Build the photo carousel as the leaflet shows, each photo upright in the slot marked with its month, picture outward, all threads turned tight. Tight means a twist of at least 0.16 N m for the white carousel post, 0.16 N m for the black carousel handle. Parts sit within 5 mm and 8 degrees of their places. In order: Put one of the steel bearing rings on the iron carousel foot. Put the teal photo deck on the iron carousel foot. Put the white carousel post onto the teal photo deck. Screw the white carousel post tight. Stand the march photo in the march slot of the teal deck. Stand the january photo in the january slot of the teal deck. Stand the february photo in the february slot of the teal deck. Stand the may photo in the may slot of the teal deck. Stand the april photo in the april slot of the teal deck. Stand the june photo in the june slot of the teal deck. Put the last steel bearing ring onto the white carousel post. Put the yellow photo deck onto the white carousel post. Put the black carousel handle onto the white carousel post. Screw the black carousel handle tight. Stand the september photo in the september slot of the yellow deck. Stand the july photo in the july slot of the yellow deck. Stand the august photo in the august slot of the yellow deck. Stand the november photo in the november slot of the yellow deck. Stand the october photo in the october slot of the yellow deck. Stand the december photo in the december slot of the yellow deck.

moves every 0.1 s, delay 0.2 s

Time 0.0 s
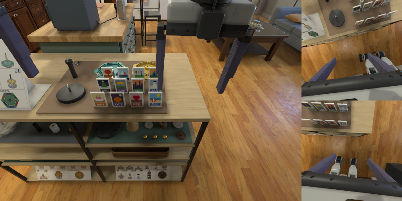C544 R523555317500600500600500490128e587499278 L418546319500600500600500490128e385486252 E506544

hold
R500497500 L500497500
R500490500e500491500 L500490500e500491500
R500482500e500482500 L500482500e500482500
R500477500e500478500 L500477500e500478500
R500478500e500479500 L500477500e501478500
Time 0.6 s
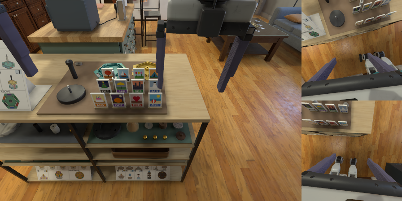C544 R523554317500600500600500490128e587498278 L418545319500600500600500490128e386486251 E506544

R500481500e500480500 L500481500e500480500
R500487500e501484500 L500488500e499484500
hold
hold
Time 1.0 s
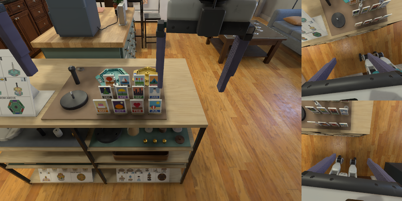C544 R523555317500600500600500490128e587498278 L418545319500600500600500490128e386486251 E506544

R500501500
hold
hold
B500500501
B500500505
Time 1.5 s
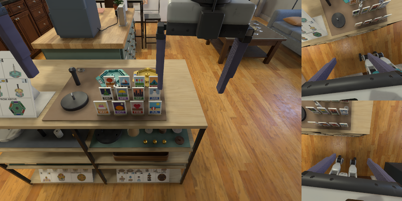C544 R523555317500600500600500490128e587499278 L418546319500600500600500490128e385486252 E506544

B500500512
B500500520
B500500527
L499500500 B500500534
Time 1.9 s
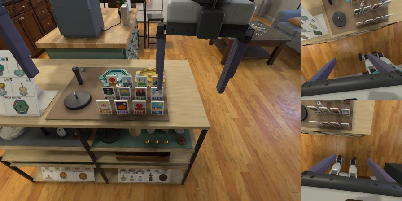C544 R523555317500600500600500490128e587499278 L418546319500600500600500490128e385486251 E506544

R499500500 B500500540
L499500499 B500500546
B500500552
B500500558
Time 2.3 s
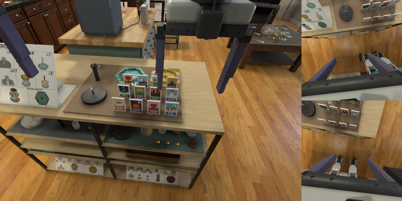C544 R523555317500600500600500490128e586499278 L418546319500600500600500490128e385486251 E506544

B500500563
B500500567
B500500571
B500500574
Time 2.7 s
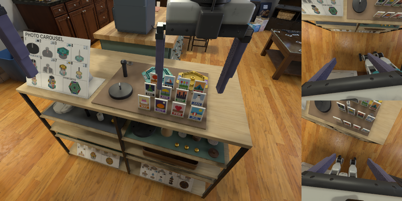C544 R523555317500600500600500490128e586499278 L418546318500600500600500490128e385486251 E506544

R499500500 B500500577
L499500499 B500500579
B499500581
B499500582
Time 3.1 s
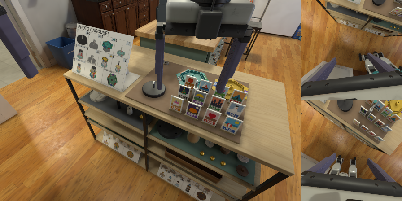C544 R523555317500600500600500490128e588499276 L418546318500600500600500490128e386486254 E506544

L500499500 B500500582
B500500581
B500500580
B500500579
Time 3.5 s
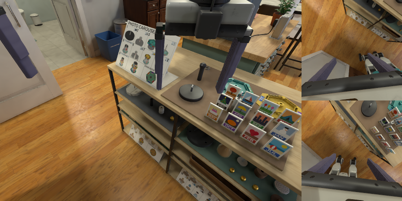C544 R523555317500600500600500490128e588499276 L418546318500600500600500490128e386486254 E506544

B500500576
B500500573
B500500570
B500500566
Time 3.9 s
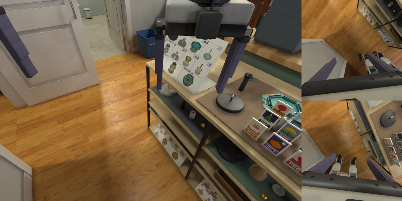C544 R523555317500600500600500490128e586499278 L418546318500600500600500490128e385486251 E506544

B500500561
R501500500 L501500500 B500500555
B500500550
B500500544
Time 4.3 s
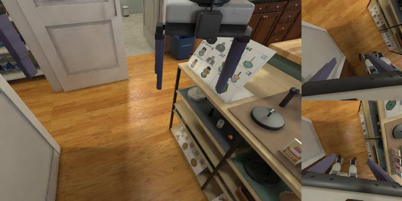C544 R523555317500600500600500490128e586499278 L418546318500600500600500490128e385486251 E506544

B500500538
B500500531
B500500524
R501500500 L501500501 B500500517
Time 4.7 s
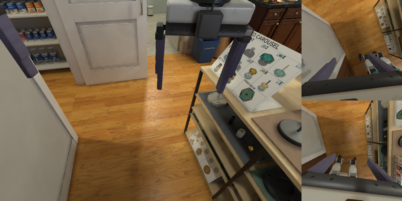C544 R523555317500600500600500490128e586499278 L418546318500600500600500490128e385486251 E506544

B500500510
R501500500 B501500503
B506500493
B515500482
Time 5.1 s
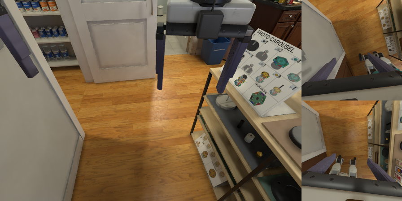C543 R523555317500600500600500490128e586499278 L418546319500600500600500490128e385486251 E506544

B526499472
R501501502 L502501503 B536499463
B544498453
R501500501 B550498445
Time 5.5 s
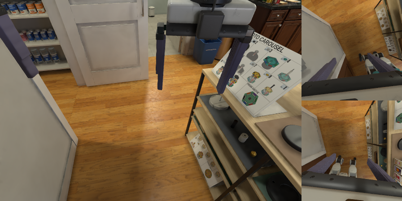C543 R523555317500600500600500490128e587499278 L418546319500600500600500490128e386486252 E506543

L501500501 B556497439
B560496434
R501501501 B564495430
R502501500 B566495427
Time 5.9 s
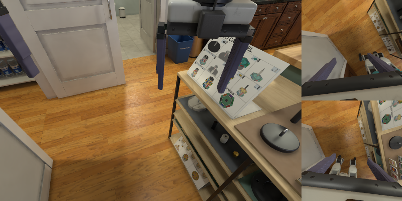C544 R523555317500600500600500490128e585499277 L419546319500600500600500490128e385486245 E506544

B567496427
L501500500 B565496428
B563496431
B559496435
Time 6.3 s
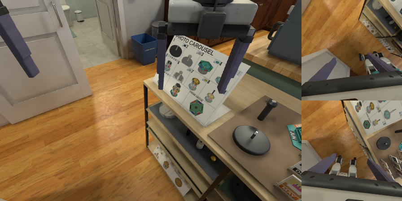C544 R524555317500600500600500490128e587499278 L419546319500600500600500490128e386486252 E506544

B554497440
B548497447
R499499499 B540498456
B532499465
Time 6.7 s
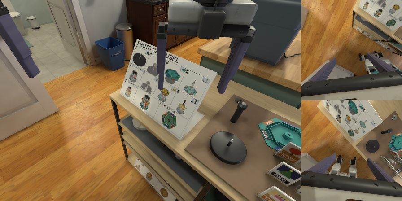C544 R523555317500600500600500490128e586499277 L419546319500600500600500490128e385486247 E506544

L499499498 B523500475
B513500485
R499499498 L498500498
R499499498
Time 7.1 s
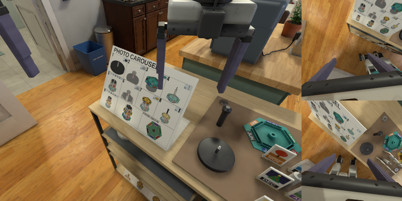C544 R523555317500600500600500490128e587499278 L418546319500600500600500490128e386486251 E506544

hold
hold
hold
hold
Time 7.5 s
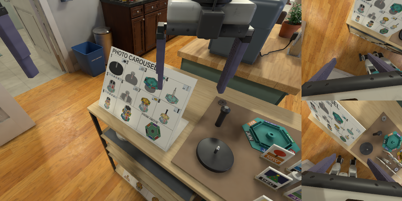C544 R523555317500600500600500490128e587499278 L418546319500600500600500490128e386486251 E506544

hold
E496500
E479502
E449506
E416510
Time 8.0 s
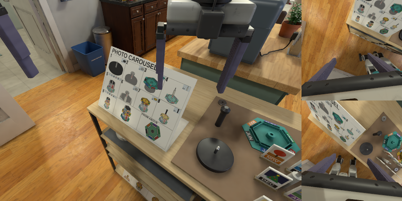C544 R522555317500600500600500491128e586499279 L417546318500600500600500491128e385486250 E505544

E387513
E368514
E362515
E371514
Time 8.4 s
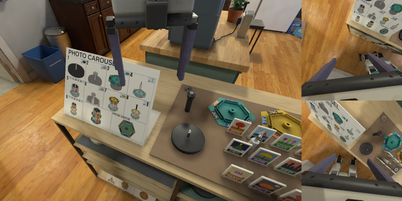C546 R488554319500600500596500528128e561498308 L390545282500600500596500528128e385485207 E484546

E393512
E426508
hold
hold
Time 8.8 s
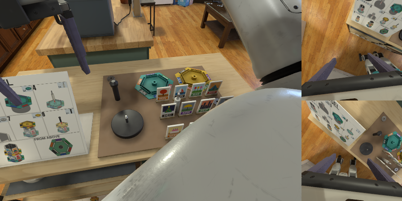C549 R442553301500600500568500574128e511496328 L378543218500600500568500574128e412484151 E452549

hold
hold
hold
hold
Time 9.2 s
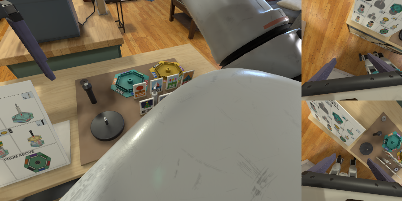C550 R435553295500600500560500580128e502496329 L379543206500600500560500580128e419483144 E447550

hold
R498502511
R495505524500500500490
R492508536501500501500
R490509544502501503475
R488510548504501504500
